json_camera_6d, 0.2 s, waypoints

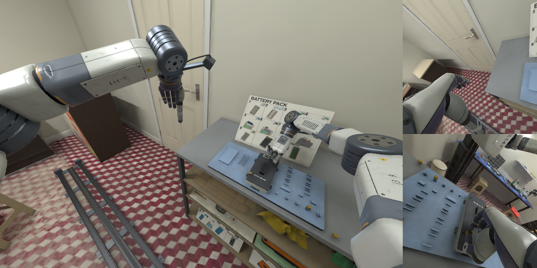R 376 138 681, -2 82 57, -73 38 -57, 3, tips 18 34 106, 19 58 108, 6 45 63, -10 42 56, -22 42 51. L -83 -82 490, 0 81 58, 23 57 -79, 96, tips 15 12 123, 21 -106 124, 4 -106 125, -13 -107 122, -28 -104 102. Base. Camera 560, 0 -81 -58
{"right": {"position": [0.376, 0.138, 0.681], "rotation": [0.684, 0.433, -0.587, -0.729, 0.378, -0.570], "gripper": 0.003, "thumb": [0.018, 0.034, 0.106], "index": [0.019, 0.058, 0.108], "middle": [0.006, 0.045, 0.063], "ring": [-0.010, 0.042, 0.056], "little": [-0.022, 0.042, 0.051]}, "left": {"position": [-0.083, -0.082, 0.490], "rotation": [0.974, -0.132, 0.184, 0.226, 0.567, -0.792], "gripper": 0.096, "thumb": [0.015, 0.012, 0.123], "index": [0.021, -0.106, 0.124], "middle": [0.004, -0.106, 0.125], "ring": [-0.013, -0.107, 0.122], "little": [-0.028, -0.104, 0.102]}, "base": [0.000, 0.000, 0.000]}

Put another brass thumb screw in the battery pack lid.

{"right": {"position": [0.379, 0.142, 0.679], "rotation": [0.680, 0.447, -0.581, -0.730, 0.342, -0.592], "gripper": 0.000, "thumb": [0.018, 0.039, 0.104], "index": [0.020, 0.052, 0.105], "middle": [0.006, 0.044, 0.063], "ring": [-0.011, 0.043, 0.056], "little": [-0.022, 0.042, 0.051]}, "left": {"position": [-0.083, -0.082, 0.490], "rotation": [0.974, -0.132, 0.184, 0.226, 0.567, -0.792], "gripper": 0.096, "thumb": [0.015, 0.012, 0.123], "index": [0.021, -0.106, 0.124], "middle": [0.004, -0.106, 0.125], "ring": [-0.013, -0.107, 0.122], "little": [-0.028, -0.104, 0.102]}, "base": [0.000, 0.000, 0.000]}
